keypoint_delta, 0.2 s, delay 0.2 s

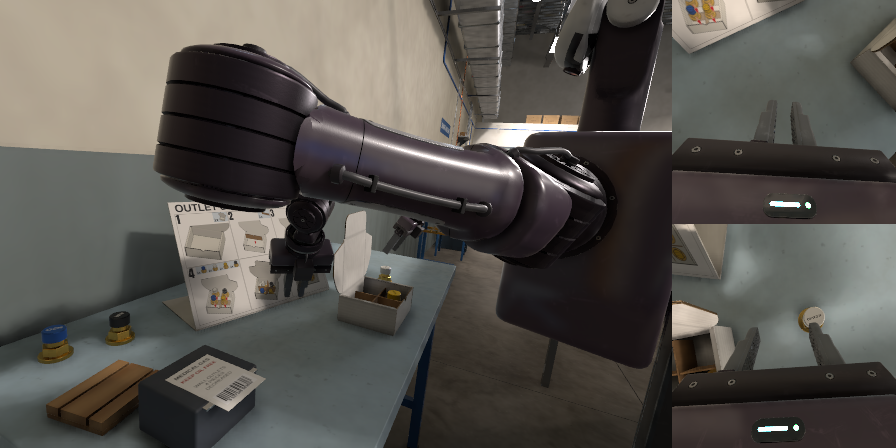R 196 256 1051, -44 87 23, 51 3 86, 58. L -64 259 650, -14 87 47, 96 0 28, 16. Base. Camera 391, 1 18 98, 100 -8 0

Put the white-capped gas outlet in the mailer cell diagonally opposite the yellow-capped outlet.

R515555551484487501470482509 L500500501
